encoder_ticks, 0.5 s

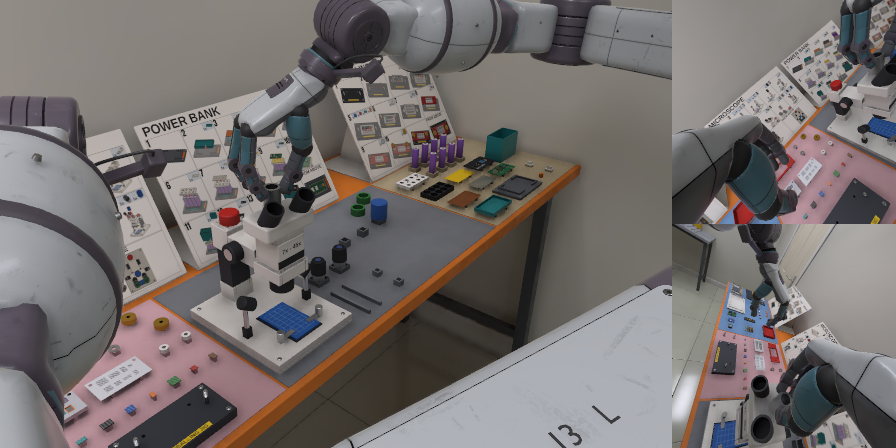R joints 117 28 -83 104 74 -59 20, 718 129 262, 6 2 -100, 53 85 5, 16, tips 19 40 152, 31 77 154, 6 75 154. L joints 97 75 -64 107 79 -60 12, 726 419 224, 0 0 -100, -94 33 0, 42, tips 21 -27 153, 30 -89 155, 6 -89 154. Torso joints 406. Base. Camera 129 645 608, 59 -66 -47, -75 -66 -2
3382,2362,1104,3226,2891,1374,2278,16,19,40,152,31,77,154,6,75,154,3156,2905,1324,3263,2943,1367,2188,42,21,-27,153,30,-89,155,6,-89,154,406,0,0,2048

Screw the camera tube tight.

3393,2347,1090,3267,2750,1293,2553,1,27,62,144,30,63,149,7,67,151,3156,2905,1324,3263,2943,1366,2188,42,21,-27,153,30,-89,155,6,-89,154,406,0,0,2048
